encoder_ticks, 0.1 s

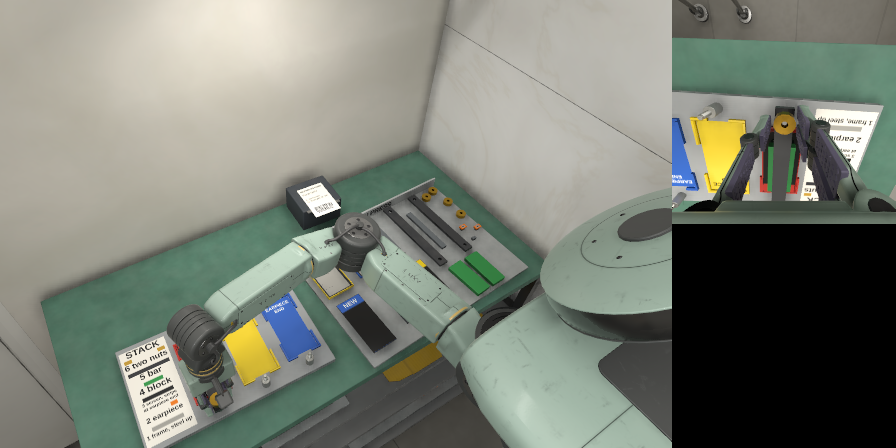R joints -6 95 -82 99 -83 97 -76, 515 427 66, 0 0 -100, -3 100 0, 33. Torso joints 587. Base. Camera 62 479 1021, 56 -39 -73, -53 -84 4
1978,3133,1114,3172,1099,3149,1185,33,587,0,0,2048

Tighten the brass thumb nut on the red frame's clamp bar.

1977,3124,1121,3171,1092,3158,864,33,587,0,0,2048
